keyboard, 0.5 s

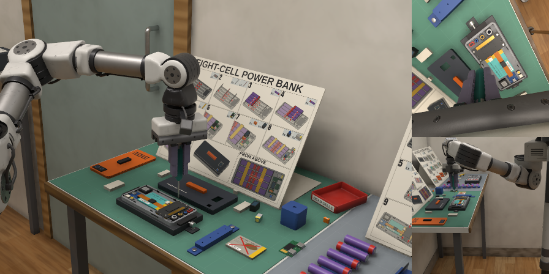R -43 506 1039, 0 100 0, -91 0 -41, 14. Base. Camera 1466, 1 38 92, 100 -3 0

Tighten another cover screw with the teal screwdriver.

> f10 e7 x14
